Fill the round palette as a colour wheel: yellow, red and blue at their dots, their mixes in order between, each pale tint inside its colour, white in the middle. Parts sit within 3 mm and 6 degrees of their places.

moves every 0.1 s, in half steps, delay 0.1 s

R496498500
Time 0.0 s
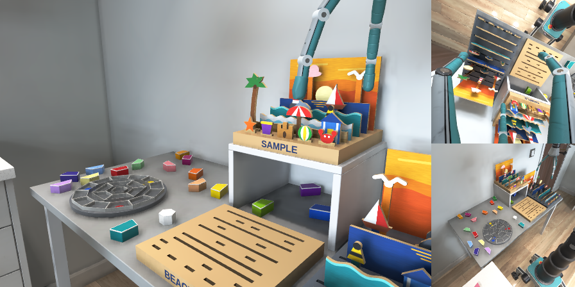C513 R546504347500600500438500579175t500404700i583548700m417548700e506450266

R487502509
R475510523
R451524549
R426540576
R406552595
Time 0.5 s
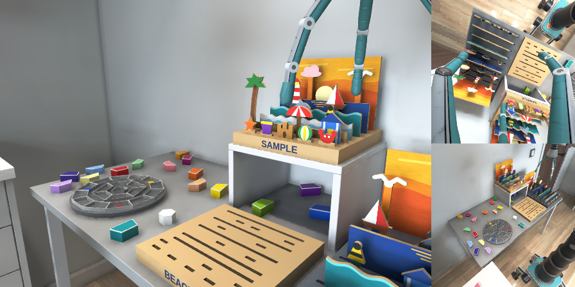C513 R540507353500600500438500579175t500404700i583548700m417548700e507452269

R398558604
R396558606
R394560608e508538575
R394560608e505536582
R394560606
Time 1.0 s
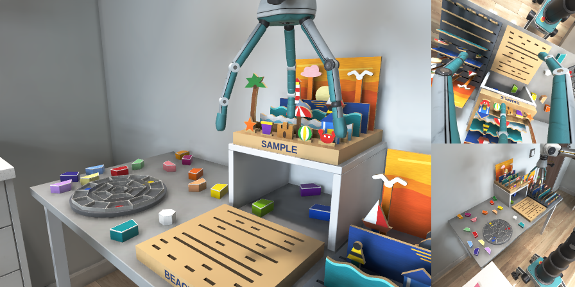C513 R520520375500600500439500579175t500404700i583548700m417548700e509460285

R394560606
R394560606
R394558606
R394560606
R396558604
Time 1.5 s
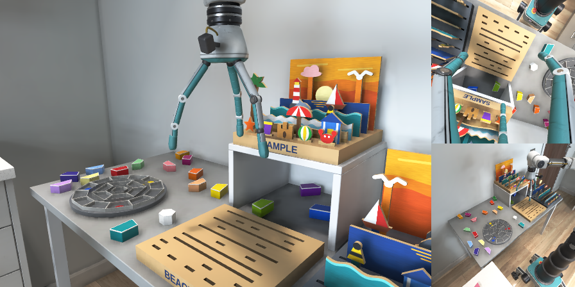C513 R498533397500600500438500579175t500404700i583548700m417548700e507470307

R398558602
R413550589e469532590
R432536568e474522571
R457522544e484512541
hold
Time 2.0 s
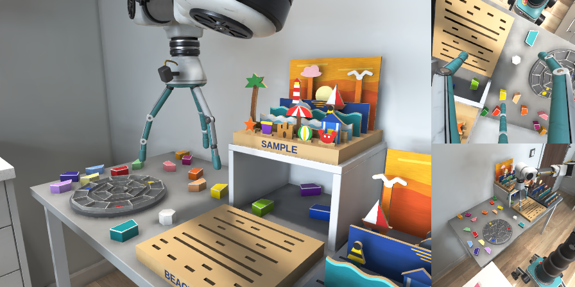C513 R482543414500600499438500579175t500404700i583548700m417548700e501476325

hold
hold
R496498500
hold
hold
R494496502
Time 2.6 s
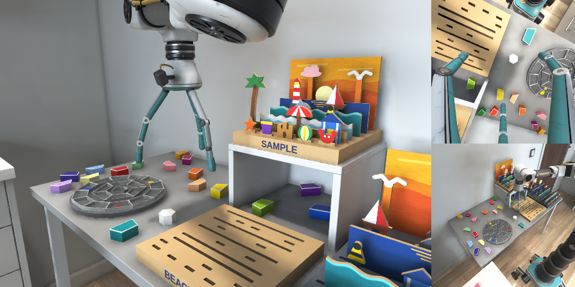C513 R481543415500600500438500579175t500404700i583548700m417548700e501476325

hold
R494496502
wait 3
R498498496
R501498488 B502503503
R505498474500504500500 B504506507
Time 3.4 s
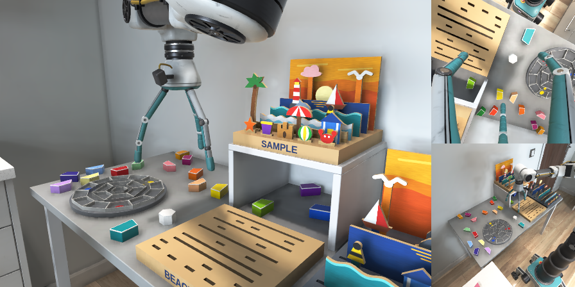C513 R481543415500600500438500579175t500404700i583548700m417548700e501476326

R510498465 B506508510
R513498457498506498500 B507510512
R513498449498506498500 B507511513
R515498449500506500500 B507510512
R513498453500506500500 B506508510
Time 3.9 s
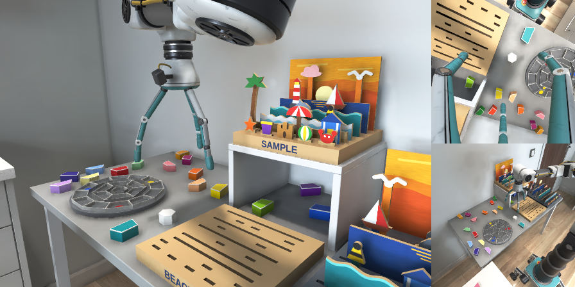C513 R480543417500600500438500578175t500404700i583548700m417548700e503477329

R512498461 B505506508
R507498474
hold
hold
hold
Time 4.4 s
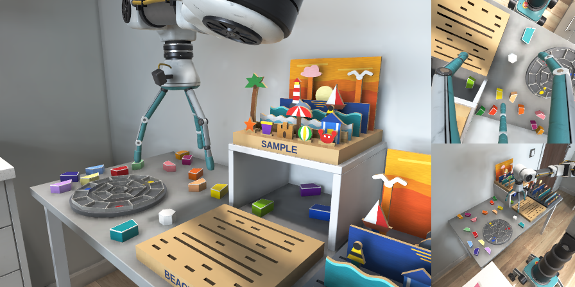C513 R481543415500600500438500579175t500404700i583548700m417548700e505477327

R496498500
hold
hold
hold
hold
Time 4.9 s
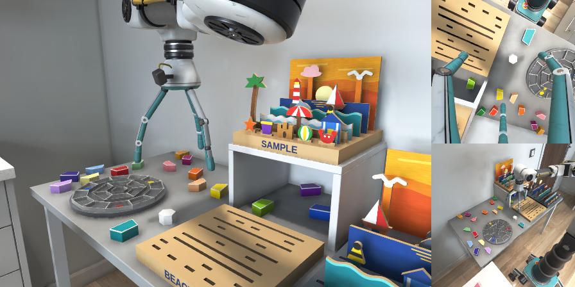C513 R481543415500600500438500579175t500404700i583548700m417548700e505477327

R496500500t500503500i497499500m503499500
R492502498t500509500i492496500m508496500
R488504497500498500500t500512500i490494500m510494500
R486506495t500511500i491494500m509494500
R484508495t500511500i491494500m509494500
R480512493500496500500t500511500i491495500m509495500
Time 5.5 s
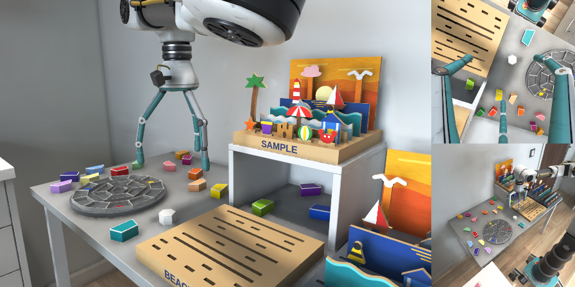C513 R479544414500600500437500578152t500418700i571541700m429541700e505477327

R471518490500494500500t500511500i490495500m510495500
R463526486500492500500t500511500i490495500m510495500
R451534483500492500500t500511500i490494500m510494500
R443542479500490500500t500511500i491494500m509494500
R435548476500488500500t500511500i490494500m510494500
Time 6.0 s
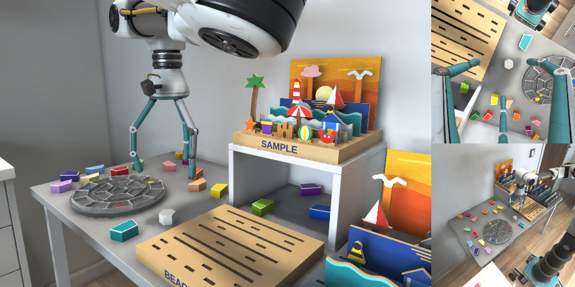C513 R473549412500600500434500575115t500436700i556532700m444532700e503481326

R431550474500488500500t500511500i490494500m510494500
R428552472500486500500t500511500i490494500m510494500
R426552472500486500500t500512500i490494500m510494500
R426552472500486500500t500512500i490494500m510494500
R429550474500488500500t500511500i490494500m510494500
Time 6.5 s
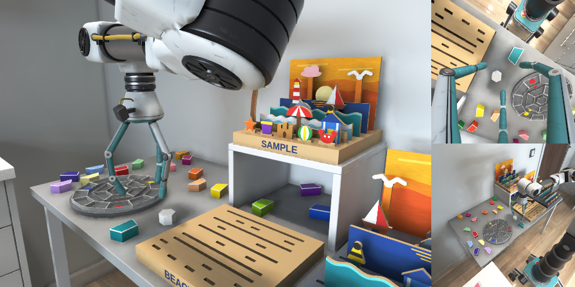C513 R459560406500600500427500569079t500455700i540523700m460523700e499489325

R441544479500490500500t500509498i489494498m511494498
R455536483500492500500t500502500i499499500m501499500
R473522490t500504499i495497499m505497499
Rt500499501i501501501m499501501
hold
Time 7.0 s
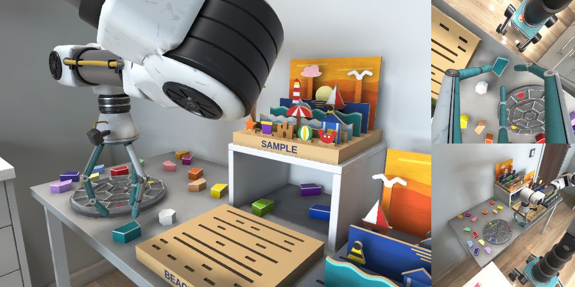C513 R449568402500600500423500564056t500466699i530517699m470517699e496494325

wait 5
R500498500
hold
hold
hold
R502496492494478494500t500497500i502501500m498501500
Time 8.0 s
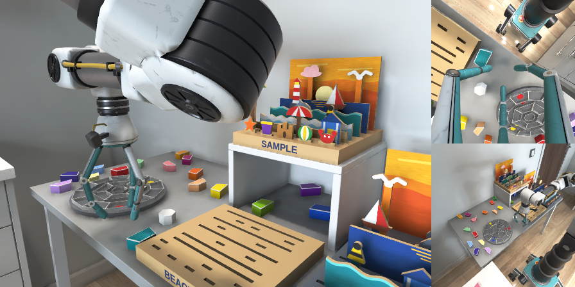C513 R449568402500600500423500564059t500464700i531518700m469518700e496494324

R509492484487452487500t500492500i507504500m493504500
R515490475477424483500t500491500i508505500m492505500
R522488469469404482500
R526488463461392484500
R528486460455386485500i501500500m499500500e514430569
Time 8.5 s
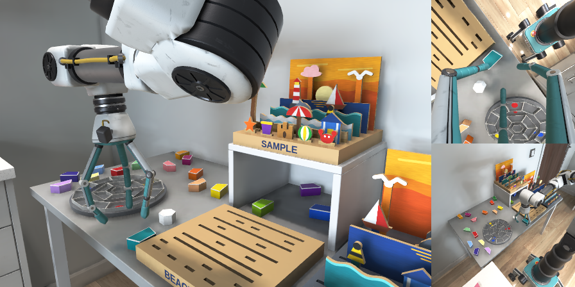C513 R453567397511599490404514525077t500455700i539523700m461523700e498487333

R528488460446386491500e511412585
R528490462442388495500e504398596
R528496468438394498500e492408598
R526502471438404500500e481434587
R519508479444422503500e474462573
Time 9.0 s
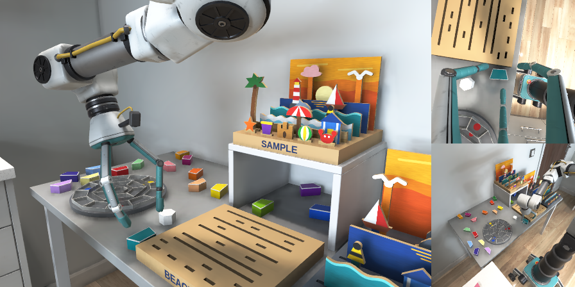C513 R461565388533590471419511443078t500455700i539522700m461522700e498469352

R513510487454440503500e475484553
R506508494470462504500
hold
hold
hold
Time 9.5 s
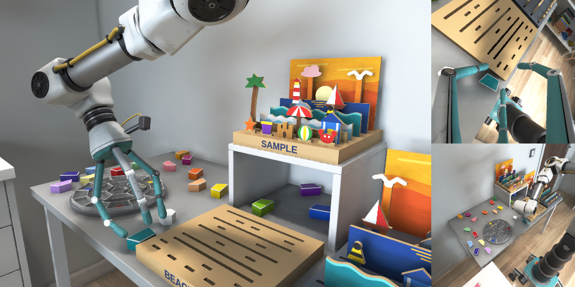C513 R464566386543582461443491418078t500455700i539522700m461522700e495468359

hold
R498510506490488501500
R495522510478476503500
R493534518468466504500
R491540522464464506500
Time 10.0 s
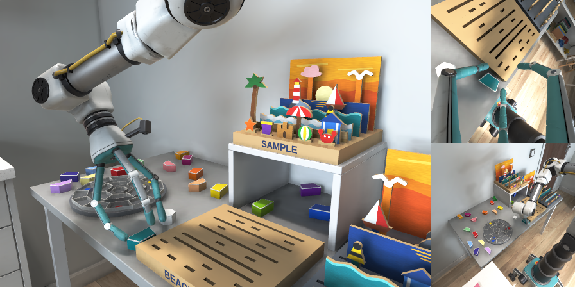C513 R464569386546578458452482414078t500455700i539522700m461522700e491469363

R489538523468468506500
R489532521474474504500
R491520516484484503500
hold
hold
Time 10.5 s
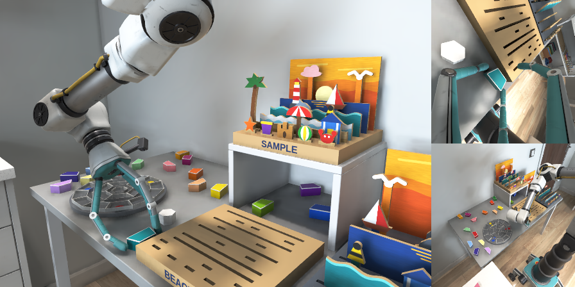C513 R463575390551572453467465412078t500455700i539522700m461522700e483474371

hold
hold
Rt500506500i495497500m505497500
Rt500511500i490495500m510495500
Rt500512500i489494500m511494500
Rt500502500i498499500m502499500
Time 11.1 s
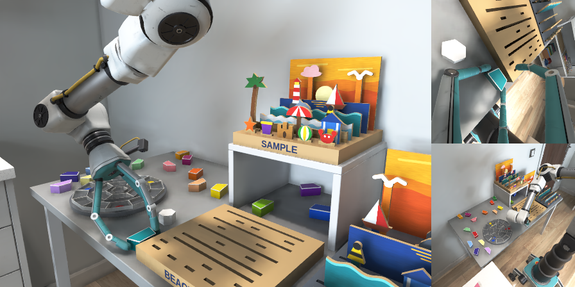C513 R463575390551572453468465412059t500465700i531518700m469518700e483474371

Rt500506499i493496499m507496499
Rt500507498i492495498m509494498
R494494506t500508498i491495498m510494498
R483484515t500508499i494496499m509493498
R472476528m508491498
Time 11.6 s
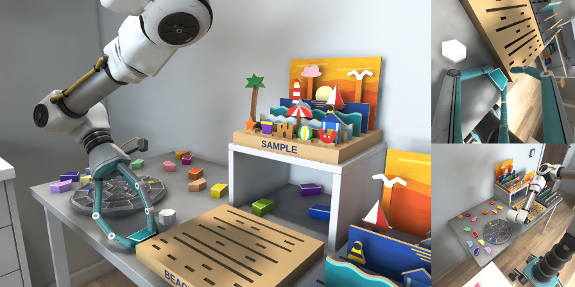C513 R462575391551572453468465412048t500468699i521512698m473519699e482474372

R460470540e468474542
R457478544m507490498e461466550
R462494540
R472510528
R483520515
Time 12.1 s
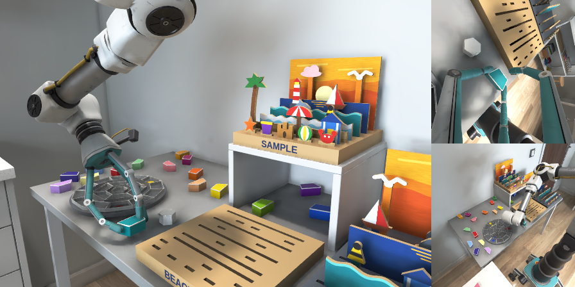C513 R455572399551572453468465412046t500468699i520511698m472519699e475470380

R492522506
R496520500
R498514500
hold
hold
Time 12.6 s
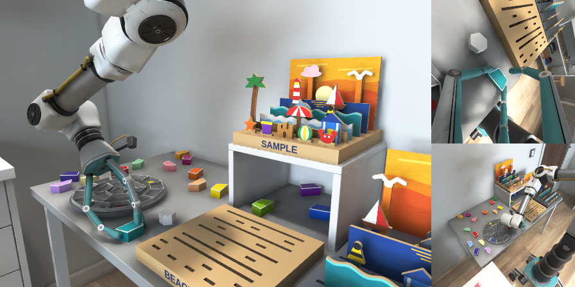C513 R455576399551572453468465412046t500468699i520511698m472519699e473473380

Rm507489498
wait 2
Rt500503499m503495499
Rt500501500m501500500
Rt500499500i501501500m499500500
Rt500498500i502501500m498500500
Rt500497500i503502500m498500500
Rt500497500i503502500m497501500
Rt500492500i512507501m493503500
Ri513508501m493502500
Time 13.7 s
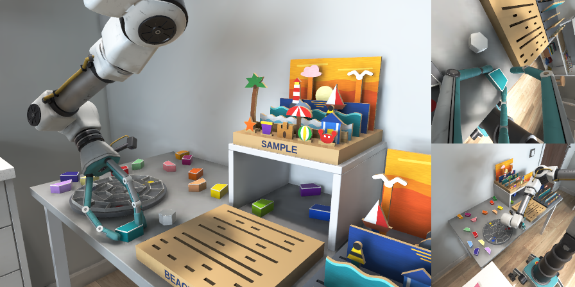C513 R455576399551572453468465412057t500463699i525514698m468521700e473473380

Rm496500500
Ri505503501
R498496500m500499500
R498490500
R498480500
R498466500
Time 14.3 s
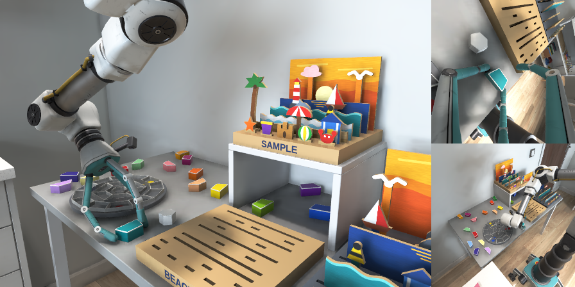C513 R455575399551572453468465412071t500458699i536521700m464521700e473472380

R498456500502500504500
R498450500508500508500
R498456500515498517500
R498464500524498527500
R498474498534498540500
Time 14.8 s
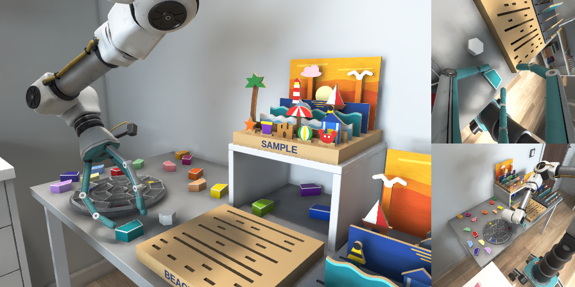C513 R454567399547578457470468410071t500458699i536521700m464521700e482465375

R498486498541496550500
R498494498547496555500
R498502498547496555500
R498504498543496549500
R498506498538496540500
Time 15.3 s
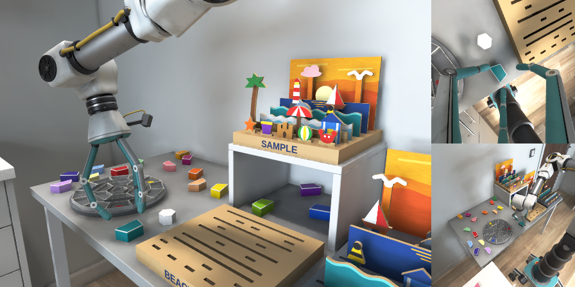C513 R453567401516598485481488403071t500458699i536521700m464521700e502462348

R496506500526496530500
R496502502515498517500
hold
hold
hold
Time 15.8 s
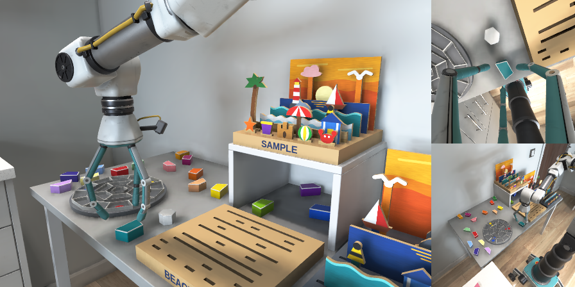C513 R451568402500600500483500401071t500458699i536521700m464521700e506464336

hold
R498526498t500502500i498498500m502498500e498510498
R498550498t500505500i496497500m504497500e494524500
R498558498m504497500e492530500
R498548500t500501500i498499500m502499500e492528500
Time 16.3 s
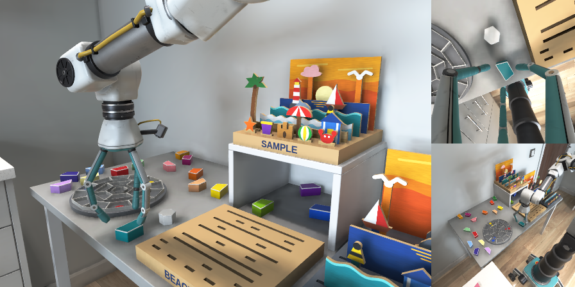C513 R451573402500600500483500401065t500461699i534519700m466519700e505467337

R498528500t500509499i488493498m512493498e496516498
Rt500501500i499500500m501500500
Rt500507499i492496498m508496498
Rt500496501i505504501m495503501
hold
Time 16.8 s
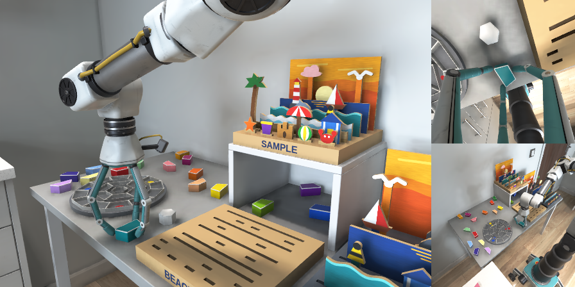C513 R451578402500600500483500401049t500468699i526515698m474515698e505469337

Rt500496501
Rt500507500i494496500m506497500
Rt500512500i490493500m510494500
Rt500512500i490493500m511494500
Rt500502499i497498499m503498499
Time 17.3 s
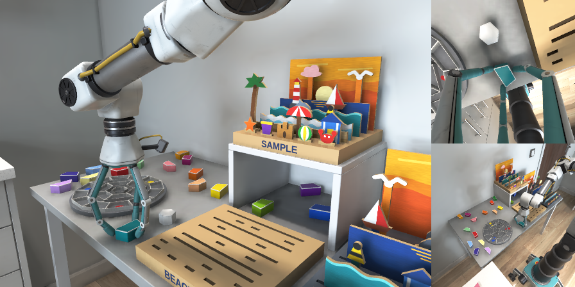C513 R451578402500600500483500401043t500472700i525514700m476513700e505469337

Rt500502498i493496497m505498498
Rm504499498
R498486500t500506499i490494498m507498499
R496464500m507499499
R491440512i491495498
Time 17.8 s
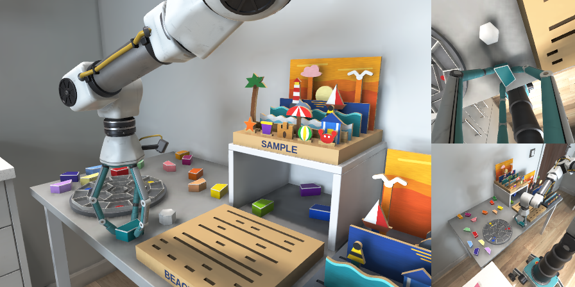C513 R451577402500600500483500401039t500475698i524514699m478511699e505468337

R482424531m507500499
R462422562500502500500
R444432601500504500500i491494498m507501499
R428450630
R417470645500506500500
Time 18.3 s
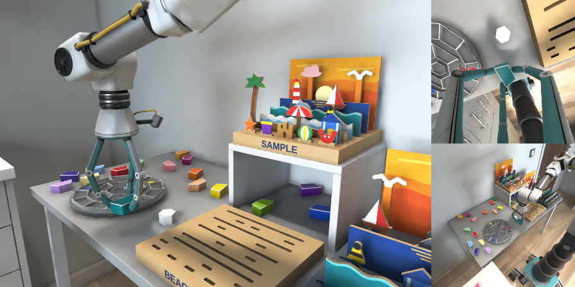C513 R446564413500600500482500402039t500476699i525514700m479512699e501462350

R415486649500506500500m505497498
R413494647500506500500
R415498647500506500500
R417498647502506500500
R417500647502506500500e376508605
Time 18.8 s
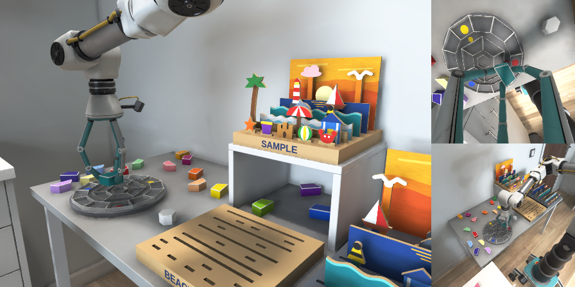C513 R429561444499600499478499402037t500476699i525514700m479510698e481465377

R420506644502506500500m505501499
R429514626502506498500
R444524597
R464524562
R482516531
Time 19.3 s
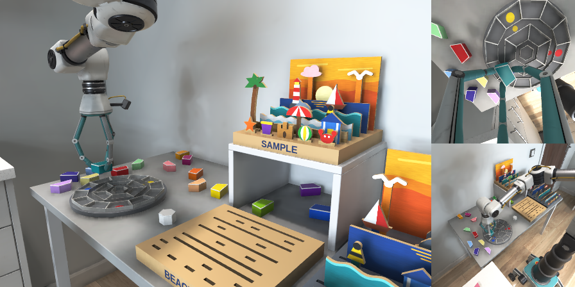C513 R415564470500600499474499403038t500476699i525514700m480510698e456468392

R493506512
hold
R500498498502500500500
hold
R498500498
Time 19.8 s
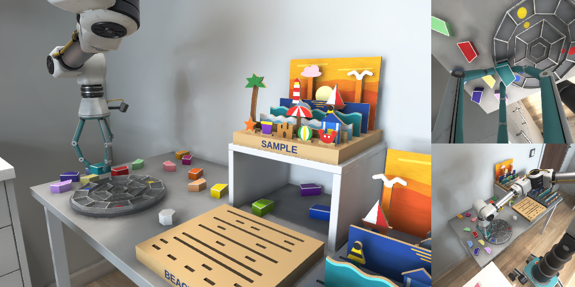C513 R413566473500600500474500403038t500476699i525514700m480510698e454469393

R496508496
R494518496500498500500t500504499i491494497m506502499
R496524496
R498526496
R498526498i490495497m504498499
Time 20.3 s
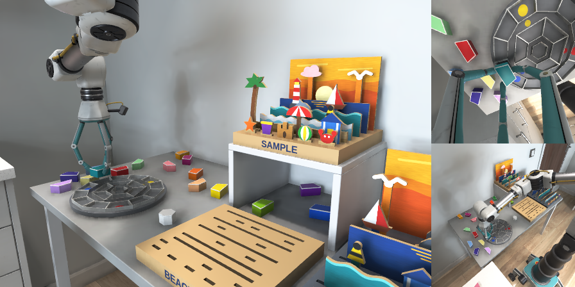C513 R413570472500600500475500403038t500476698i526514700m480511698e452471393

R498526498
R498522498
R498516498
hold
R498504498
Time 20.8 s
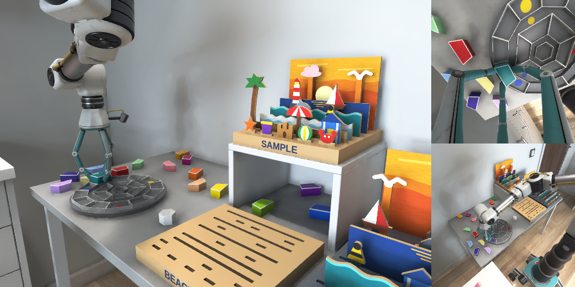C513 R413574472500600500475500403037t500476698i525514700m480510698e451474393

hold
hold
R498498498t500502500i493496499m504500500
R498496498t500501500i498499500m501500500
R498492498t500499500i501500500m499500500
R500488498t500499500i501501500m498501500
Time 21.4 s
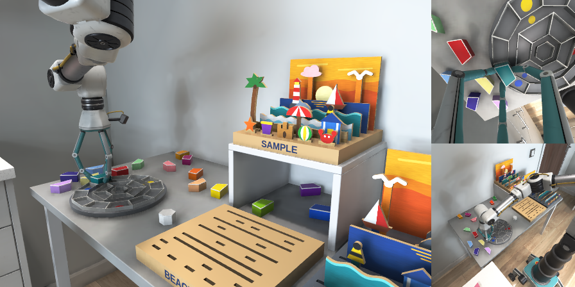C513 R413574472500600500475500403038t500476699i526514700m480510699e451474393

R500472500t500498500i501501500
R502458498500504500500t500497500i501501500m498502500
R516452495500518500500t500494500i504503499m494504500e528474498
R539456490500536500500t500493500m493505500e545474487
R577470482500568500500t500495501i502501500m494505501e564484476
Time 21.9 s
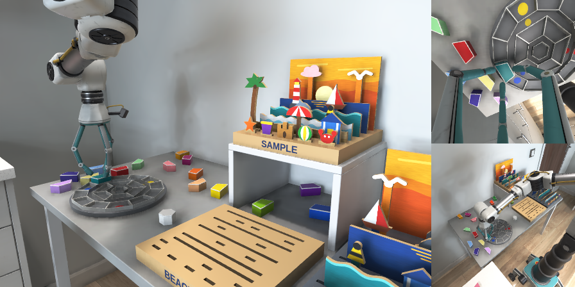C513 R414568472500600500470500405048t500470699i529517700m475513699e455470392

R610484476500598500500t500497501e576494462
R630494469500618500500
R636498468500624500500
R638498466500626500500
R638498468498628500500e567506444
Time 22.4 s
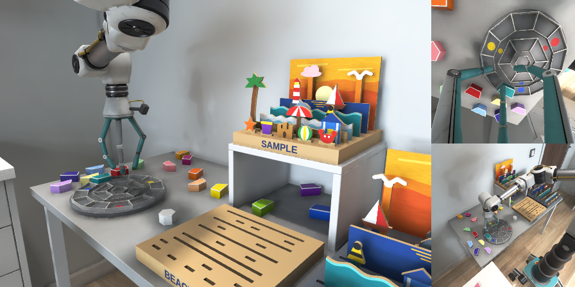C513 R437566467500600501414500448056t500466700i530517700m470517699e472470382

R638498468498628500500
R638498470498628500500
R638498470500628498500
R638498468500628498500e543508456
R638498468500628498500e538504458
